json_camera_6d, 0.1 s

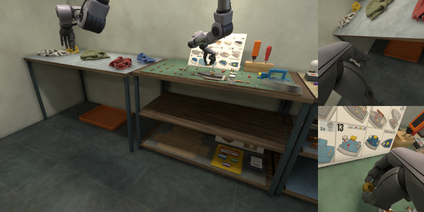R 390 -335 1393, 0 91 42, 99 -5 12, 17, tips 15 31 124, 22 62 126, 5 62 125, -12 42 56, -28 40 51. L -546 -366 1119, -1 90 43, 47 38 -79, 96, tips 15 12 123, 26 -105 124, 5 -106 125, -16 -106 122, -40 -102 103. Base. Camera 1141, 1 -90 -43
{"right": {"position": [0.390, -0.335, 1.393], "rotation": [-0.132, -0.422, 0.897, 0.991, -0.052, 0.122], "gripper": 0.017, "thumb": [0.015, 0.031, 0.124], "index": [0.022, 0.062, 0.126], "middle": [0.005, 0.062, 0.125], "ring": [-0.012, 0.042, 0.056], "little": [-0.028, 0.040, 0.051]}, "left": {"position": [-0.546, -0.366, 1.119], "rotation": [0.883, -0.197, 0.426, 0.469, 0.384, -0.795], "gripper": 0.096, "thumb": [0.015, 0.012, 0.123], "index": [0.026, -0.105, 0.124], "middle": [0.005, -0.106, 0.125], "ring": [-0.016, -0.106, 0.122], "little": [-0.040, -0.102, 0.103]}, "base": [0.000, 0.000, 0.000]}

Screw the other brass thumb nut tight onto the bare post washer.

{"right": {"position": [0.390, -0.341, 1.379], "rotation": [-0.376, -0.395, 0.838, 0.927, -0.158, 0.342], "gripper": 0.002, "thumb": [0.016, 0.045, 0.120], "index": [0.021, 0.054, 0.123], "middle": [0.005, 0.056, 0.123], "ring": [-0.012, 0.043, 0.056], "little": [-0.027, 0.040, 0.051]}, "left": {"position": [-0.546, -0.366, 1.119], "rotation": [0.883, -0.197, 0.426, 0.469, 0.384, -0.795], "gripper": 0.096, "thumb": [0.015, 0.012, 0.123], "index": [0.026, -0.105, 0.124], "middle": [0.005, -0.106, 0.125], "ring": [-0.016, -0.106, 0.122], "little": [-0.040, -0.102, 0.103]}, "base": [0.000, 0.000, 0.000]}
